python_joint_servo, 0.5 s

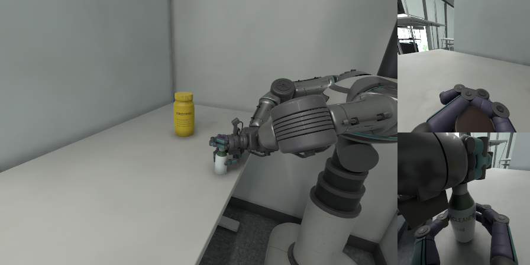R joints 85 -15 53 66 -62 28 76, 356 236 40, 31 94 -14, 95 -32 0, 26, tips 0 -20 96, 8 17 97, -8 17 96. L joints 96 53 50 127 -10 102 30, 398 264 99, 88 47 -4, 47 -88 -1, 0, tips 0 -16 65, 8 22 33, -8 22 34. Torso joints 189. Camera 206 709 336, 39 -83 -39, -90 -43 2
right.servo_j([1.484, -0.265, 0.920, 1.156, -1.080, 0.484, 1.330])
right.gripper.move(0.026)
right.move_thumb(0.000, -0.020, 0.096)
right.move_index(0.008, 0.017, 0.097)
right.move_middle(-0.008, 0.017, 0.096)
left.servo_j([1.680, 0.920, 0.879, 2.210, -0.166, 1.786, 0.529])
left.gripper.move(0.000)
left.move_thumb(0.000, -0.016, 0.065)
left.move_index(0.008, 0.022, 0.033)
left.move_middle(-0.008, 0.022, 0.034)
torso.move(0.189)

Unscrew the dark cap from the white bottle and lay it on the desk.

right.servo_j([1.483, -0.267, 0.920, 1.151, -1.078, 0.484, 1.329])
right.gripper.move(0.011)
right.move_thumb(0.000, 0.013, 0.076)
right.move_index(0.008, -0.010, 0.082)
right.move_middle(-0.008, -0.010, 0.082)
left.servo_j([1.661, 0.892, 0.902, 2.193, -0.124, 1.849, 0.536])
left.move_thumb(0.000, -0.014, 0.059)
left.move_index(0.008, 0.000, 0.014)
left.move_middle(-0.008, 0.000, 0.014)
